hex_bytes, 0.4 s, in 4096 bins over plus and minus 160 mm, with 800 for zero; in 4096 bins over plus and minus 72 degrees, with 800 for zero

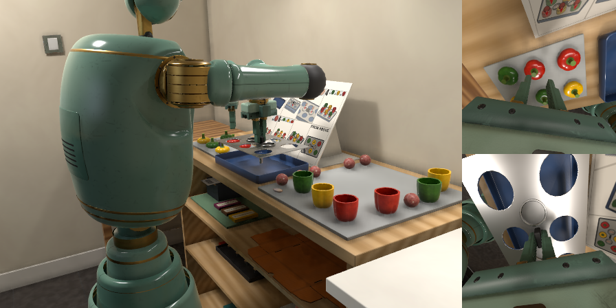R 76 338 1358, 0 100 -1, 87 1 50, 12. L -13 355 1674, -1 100 0, -7 0 -100, 31. Base. Camera 1244, -2 27 96, 100 6 0

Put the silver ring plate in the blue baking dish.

8A58088FF809802800FFF800800800800800800B7C800800800
